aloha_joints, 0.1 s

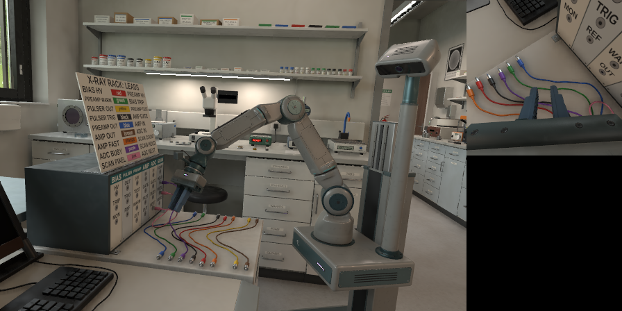R joints 24 28 30 97 15 31 -51, 671 68 111, 45 36 -82, 63 -77 1, 19. Torso joints 302. Base. Camera 711 1079 439, -21 -97 -15, -98 21 6
[0.421, 0.484, 0.528, 1.699, 0.267, 0.539, -0.888, 0.18, 0.302, 0.000, 0.000, 0.000]

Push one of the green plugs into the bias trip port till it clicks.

[0.383, 0.584, 0.611, 1.624, 0.227, 0.610, -1.025, 0.18, 0.302, 0.000, 0.000, 0.000]
